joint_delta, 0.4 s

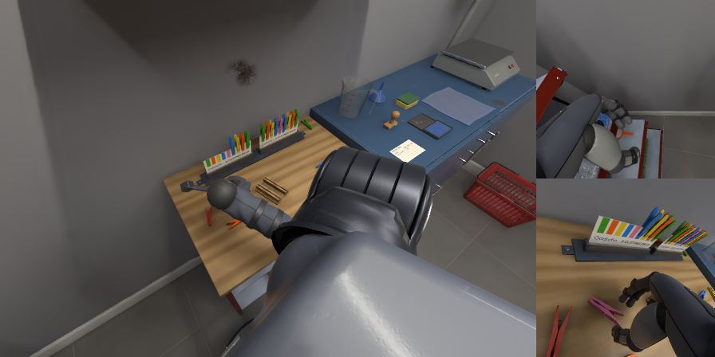R joints -9 13 -2 120 -22 -96 70, 402 -346 37, 7 2 -100, 37 -93 0, 37, tips 15 21 124, 24 73 125, 7 73 126, -10 40 66, -21 39 60. L joints 53 67 -55 111 49 -71 53, 551 350 211, 0 0 -100, -98 -19 0, 36, tips 15 -21 124, 24 -72 125, 6 -73 125, -10 -40 66, -21 -39 60. Torso joints 809. Base. Head -58 52. Camera 90 -64 664, 33 -53 -79, -85 -53 0

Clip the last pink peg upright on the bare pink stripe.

R498498501493498508504498t500502501i500498500m500498500r500500500l500500500 L500500500501500499501499t500501500i500500500m500500500r500500500l500500500 B500500500
